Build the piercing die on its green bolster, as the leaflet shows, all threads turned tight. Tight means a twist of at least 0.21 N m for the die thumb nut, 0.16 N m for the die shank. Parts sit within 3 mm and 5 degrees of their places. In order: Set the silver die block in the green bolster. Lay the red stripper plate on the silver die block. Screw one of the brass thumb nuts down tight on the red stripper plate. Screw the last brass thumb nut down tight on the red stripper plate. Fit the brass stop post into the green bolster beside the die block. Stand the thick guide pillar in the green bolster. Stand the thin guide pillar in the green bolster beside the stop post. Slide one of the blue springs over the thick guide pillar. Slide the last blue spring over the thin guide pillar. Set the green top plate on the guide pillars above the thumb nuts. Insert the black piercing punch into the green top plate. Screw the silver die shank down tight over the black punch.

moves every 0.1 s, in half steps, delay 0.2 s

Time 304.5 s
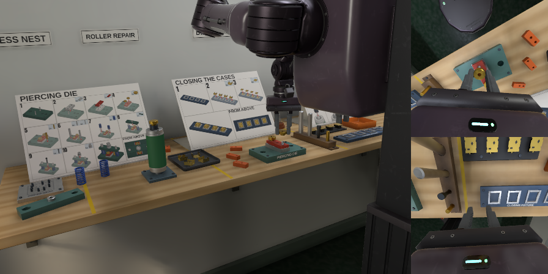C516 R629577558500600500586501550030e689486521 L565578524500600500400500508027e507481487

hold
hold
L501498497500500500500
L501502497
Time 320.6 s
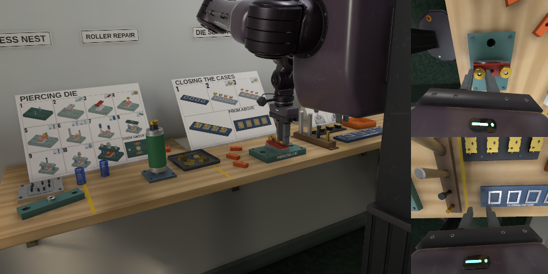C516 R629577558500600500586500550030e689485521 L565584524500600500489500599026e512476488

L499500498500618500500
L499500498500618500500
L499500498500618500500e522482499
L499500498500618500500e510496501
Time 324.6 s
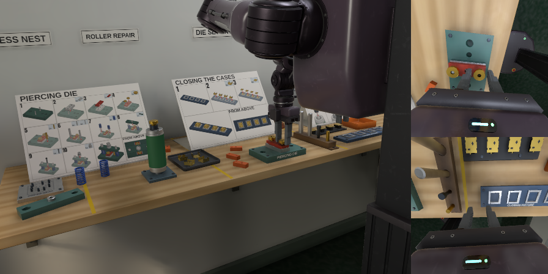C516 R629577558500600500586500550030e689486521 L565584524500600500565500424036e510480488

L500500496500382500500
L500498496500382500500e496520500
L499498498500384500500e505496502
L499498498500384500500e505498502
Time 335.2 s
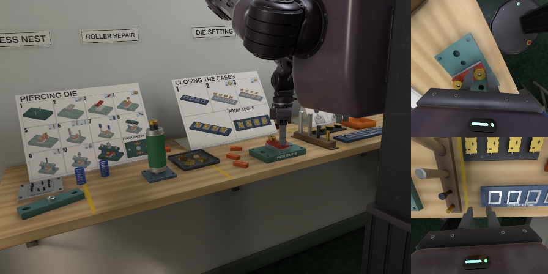C516 R629577558500600500586500550030e689486521 L564585525500600500473500404027e518468487

L499500498499566498500e507496501
L497500499500566500500
L498500501500564500500
L499498498500550500500
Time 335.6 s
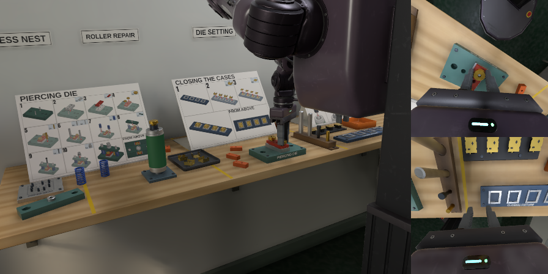C516 R629577558500600500586500550030e689486521 L564585524500600500431500428027e519467487

L501498497
hold
hold
L501498497502502499512
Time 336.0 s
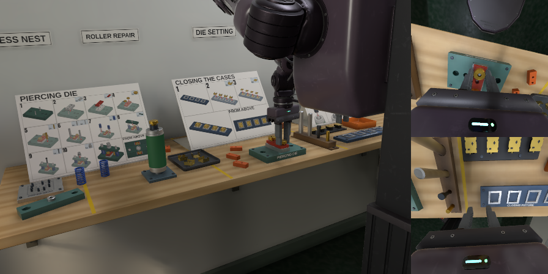C516 R629577558500600500586500550030e689486521 L564585524500600500417500444027e521465487

hold
hold
L501498497500500500500
L498500496
hold
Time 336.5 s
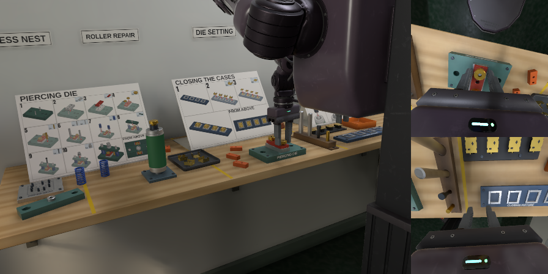C516 R629577558500600500586500550030e689486521 L565585525500600500416500445039e521465487

hold
hold
hold
hold
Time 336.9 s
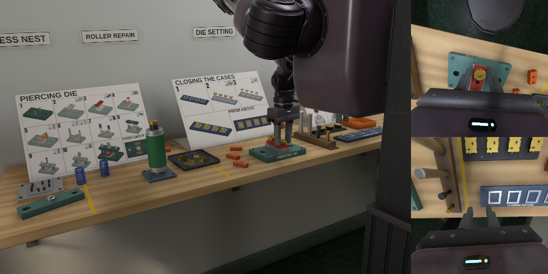C516 R629577558500600500586500550030e689486521 L564585524500600500416500445039e521465487

L498498496
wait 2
R498498496 L498496496
R491498491500496500500 L498486496
R480496484500490500500 L498470496
R461494471502482499500 L485446497500492500500
R446494459502476499500 L463430495500478500509
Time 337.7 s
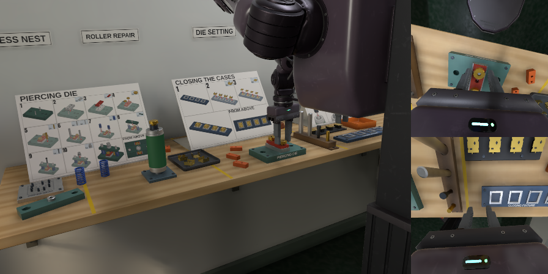C516 R627577557500600500585501553030e688485522 L564582524500600500416500445039e520463486

R438494454500474500500 L430448493500458500500
R439494456500474500500 L401474490499442498500
R455496468500480500500 L387490489499434498500
R473498480500488500500 L385496490500432500500
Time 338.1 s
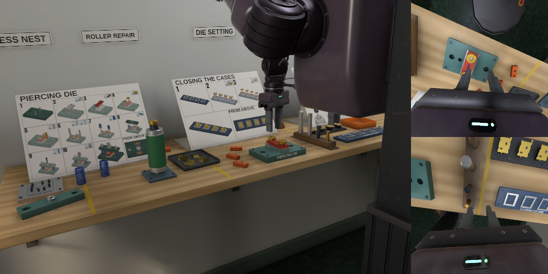C516 R615576548500600500573500568030e681484528 L550571523500600500436500423046e507457479

R490498490 L390496490500432500500
R499498494500498500500 L390494490500432500500e422528454
Re495492503 L389494488500432500500e426534452
L387496489500432500500e430542452
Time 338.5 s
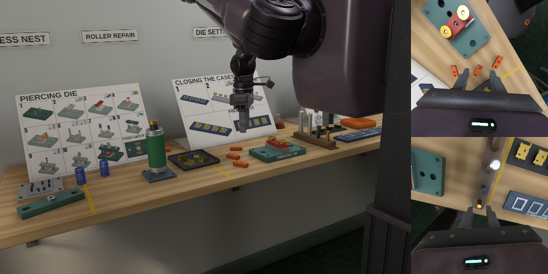C516 R611576546500600500569500573030e679483529 L525570522501600500483501401048e489460468

L385496490499432503500e443536454
L385498490499432503500e455528456
L388496491500432500500e458532457
L388494491500432500500e464530460
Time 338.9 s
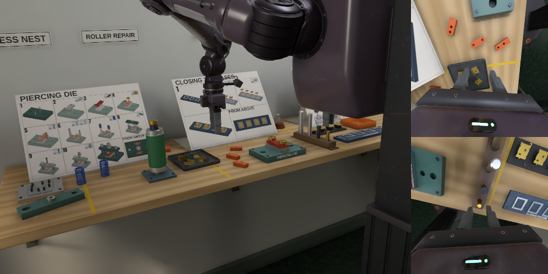C516 R611576546500600500569500573030e678482529 L500570520500600500535500406048e476467457

L387496489500432500500
L388494491501432502500
L388494491501432502500
L388496491500432500500
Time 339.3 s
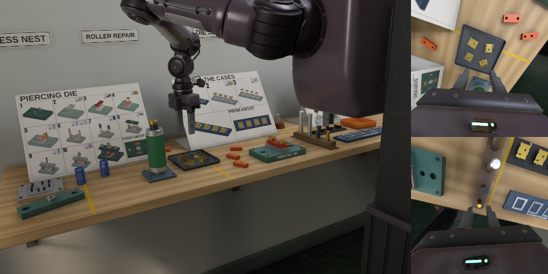C516 R611576546500600500569500573030e678482529 L475569518500600500577500437048e469473448

L389498488500436500500
L390502483499444503500
L393510475499458503500
L395518466501472502500
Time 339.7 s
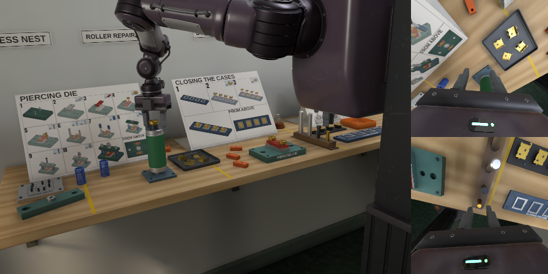C516 R611576546500600500569500573030e678482529 L450569515500600500598500480048e467476446

L399524457501486502500
L404528454
L411530455
L423528460500500500500
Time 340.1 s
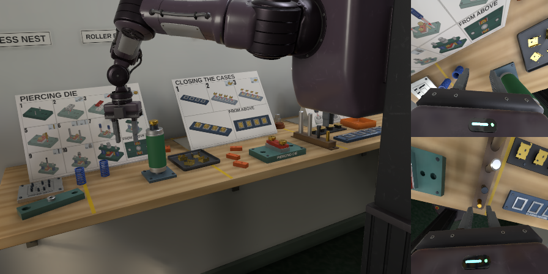C516 R611576546500600500569500573030e678482529 L428574507500600500600500494048e466481446

L446518468
L469508481501500502500
L488502491e505520513
L500500496
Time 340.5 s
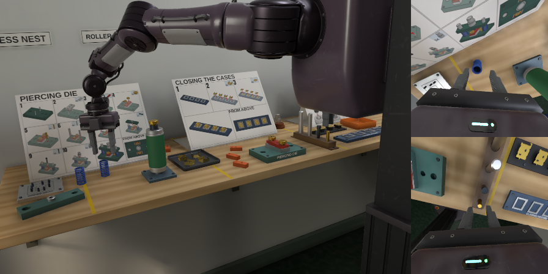C516 R611576546500600500569500573030e678482529 L414579501500600500600500494048e467487450

hold
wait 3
L505496497
R504498500 L508496498
hold
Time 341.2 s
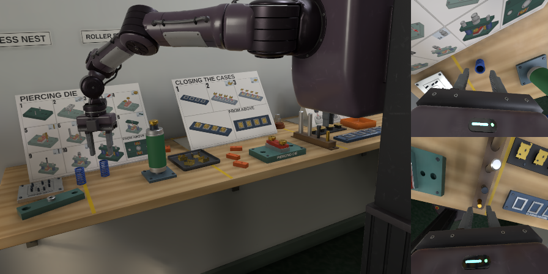C516 R611576546500600500569500573030e678482529 L414579500500600500600500494048e467488450

hold
hold
R501508497
R501518497
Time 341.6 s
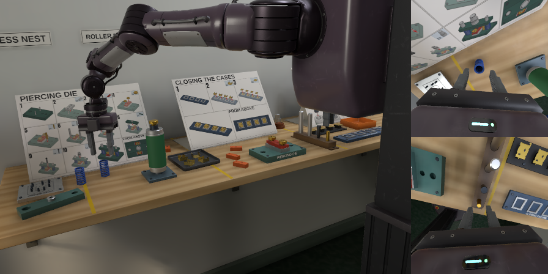C516 R611576546500600500569500573030e679482529 L415579500500600500600500494048e467488449

R501530497
R501538497
R501532497
R504520498
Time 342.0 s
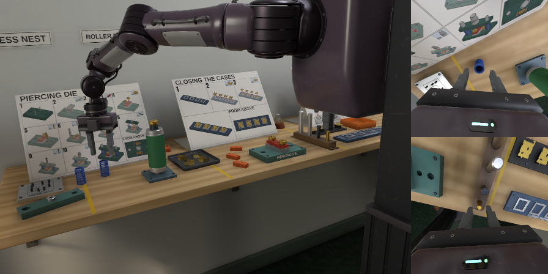C516 R611581546500600500569500573030e677484530 L414579500500600500600500494048e467488449

R504510498
hold
hold
hold
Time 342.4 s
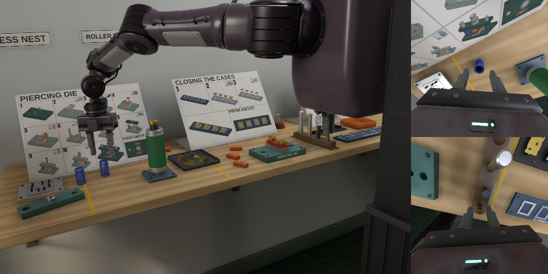C516 R611585545500600500569500573030e677485531 L415579500500600500600500494048e467488449

R501498497500500500470
hold
hold
hold
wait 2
